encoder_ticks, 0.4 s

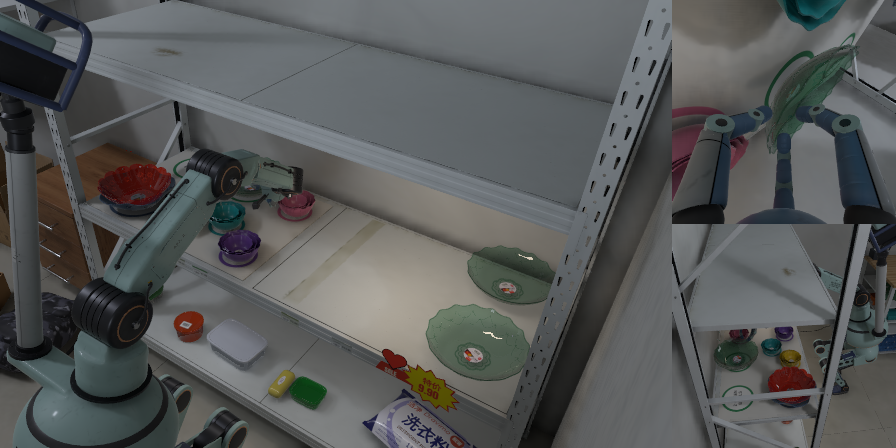R joints -1 43 68 72 48 -108, 727 191 79, 40 71 -58, 29 50 82, 33, tips 0 -24 147, 21 12 146, -22 12 147. Torso joints 23. Base. Camera -508 -818 1070, 70 42 -58, 53 -85 4
2035,2543,2818,2862,2591,819,33,0,-24,147,21,12,146,-22,12,147,23,0,0,2048

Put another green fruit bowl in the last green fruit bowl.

2065,2470,2874,2844,2588,852,32,0,-24,146,21,12,146,-21,13,147,23,0,0,2048
